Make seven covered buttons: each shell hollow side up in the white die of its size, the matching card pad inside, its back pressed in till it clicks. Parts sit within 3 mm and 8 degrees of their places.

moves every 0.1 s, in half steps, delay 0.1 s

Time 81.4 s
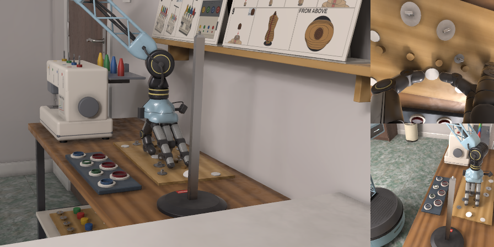C512 R485600607501600500555500417026t500474658i530621660m500523660r470625657e394463590

Rt500503500m500495500
Rt500498500m500500501
Ri500502498m500499500r500498502
Rm500500499r500496503
Rt500501500i500501499m500498500
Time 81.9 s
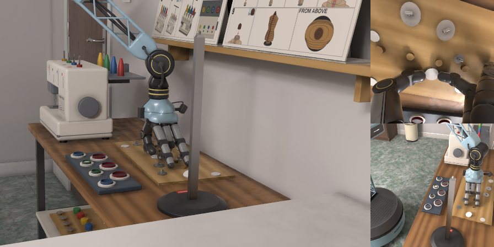C512 R486600607501600500555500417025t500473658i530621661m500522660r470624657e394463590

Rm500499500r500497502
Rr500499501
Rr500499501
R499494499
R499482499
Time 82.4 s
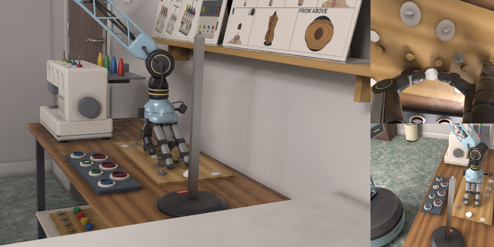C512 R485600607501600500555499417025t500473658i530619662m500522660r470620661e394463590

R496462499m500498500
R488446495500498500500
R462446485m500498499
R432458474500496500500
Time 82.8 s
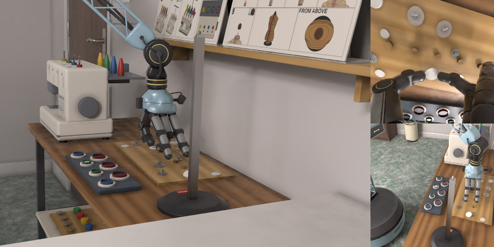C512 R482590606501600500556499417025t500473658i530619662m500521660r470620661e390453589

R406478466499494501500
R398492464499494501500
R399502462499496501500
R406502464500496503500
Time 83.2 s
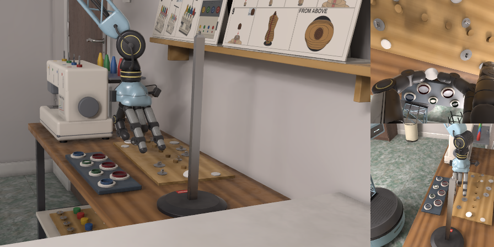C512 R461588598501600500559499420025t500473658i530619662m500521660r470620661e380436588

R419502470500496503500
R438502476
R457502485499498501500
R476500491
